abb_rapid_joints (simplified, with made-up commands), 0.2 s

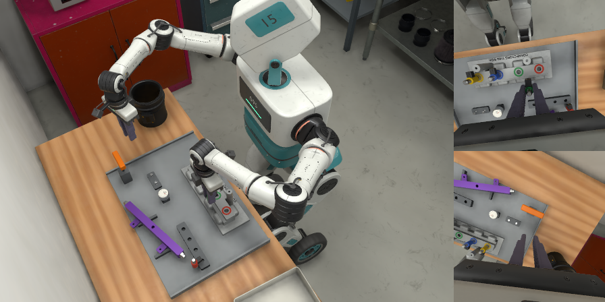R joints 113 26 -98 69 -72 99 -155, 545 -173 219, 0 0 -100, 30 -95 0, 19. L joints 117 38 -106 113 -71 83 -106, 399 141 133, 1 0 -100, -5 100 0, 19. Torso joints 278. Base. Camera 652 873 1464, -24 -53 -81, -88 47 -5
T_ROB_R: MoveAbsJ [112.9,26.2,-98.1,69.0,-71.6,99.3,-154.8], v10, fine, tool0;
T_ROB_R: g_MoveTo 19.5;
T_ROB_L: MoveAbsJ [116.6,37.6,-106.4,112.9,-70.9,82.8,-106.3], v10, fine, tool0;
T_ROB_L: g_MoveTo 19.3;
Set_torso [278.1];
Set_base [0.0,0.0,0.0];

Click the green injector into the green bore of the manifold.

T_ROB_R: MoveAbsJ [112.9,26.2,-98.0,68.9,-71.6,99.3,-154.8], v10, fine, tool0;
T_ROB_L: MoveAbsJ [116.6,34.7,-105.9,117.1,-70.5,80.4,-99.7], v200, fine, tool0;
T_ROB_L: g_MoveTo 9.3;
